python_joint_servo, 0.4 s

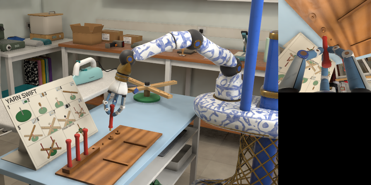R joints -66 55 -22 56 21 54 -70, 444 569 923, 18 25 -95, -46 88 14, 11, tips 0 -11 146, 14 9 146, -11 7 146. Torso joints 503. Base. Camera -319 1783 1465, 44 -85 -30, -89 -46 2
arm.servo_j([-1.156, 0.960, -0.383, 0.978, 0.374, 0.946, -1.227])
arm.gripper.move(0.011)
arm.move_thumb(0.000, -0.011, 0.146)
arm.move_index(0.014, 0.009, 0.146)
arm.move_middle(-0.011, 0.007, 0.146)
torso.move(0.503)
base.move(0.000, 0.000, 0.000)

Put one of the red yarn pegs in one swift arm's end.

arm.servo_j([-1.141, 0.879, -0.402, 1.040, 0.363, 0.977, -1.204])
arm.gripper.move(0.000)
arm.move_thumb(0.000, 0.000, 0.140)
arm.move_index(-0.002, -0.002, 0.136)
arm.move_middle(0.001, 0.001, 0.139)
